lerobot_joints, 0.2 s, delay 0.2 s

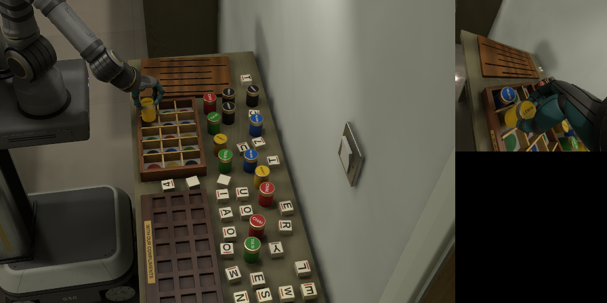R joints 40 -6 -1 136 50 47 -104, 347 -111 108, 0 0 -100, 88 48 0, 32, tips 12 15 105, 18 61 105, 3 60 105. Torso joints 489. Base. Camera 338 -1231 1139, 14 66 -74, 98 -18 3
{"j1.pos": 39.7, "j2.pos": -5.7, "j3.pos": -0.9, "j4.pos": 136.5, "j5.pos": 50.1, "j6.pos": 47.0, "j7.pos": -104.1, "grip.pos": 40, "thumb_x.pos": 12.3, "thumb_y.pos": 15.3, "thumb_z.pos": 104.5, "index_x.pos": 18.0, "index_y.pos": 60.5, "index_z.pos": 105.1, "middle_x.pos": 3.4, "middle_y.pos": 59.6, "middle_z.pos": 105.3, "t1.pos": 488.5, "forward.pos": 0.0, "left.pos": 0.0, "turn_left.pos": 0.0}

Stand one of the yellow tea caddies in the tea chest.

{"j1.pos": 39.2, "j2.pos": 1.1, "j3.pos": -1.3, "j4.pos": 136.9, "j5.pos": 55.2, "j6.pos": 43.7, "j7.pos": -110.7, "grip.pos": 21, "thumb_x.pos": 14.3, "thumb_y.pos": 29.3, "thumb_z.pos": 101.5, "index_x.pos": 17.5, "index_y.pos": 52.5, "index_z.pos": 103.2, "middle_x.pos": 3.6, "middle_y.pos": 55.4, "middle_z.pos": 104.2, "t1.pos": 488.5, "forward.pos": 0.2, "left.pos": 0.2, "turn_left.pos": 0.0}
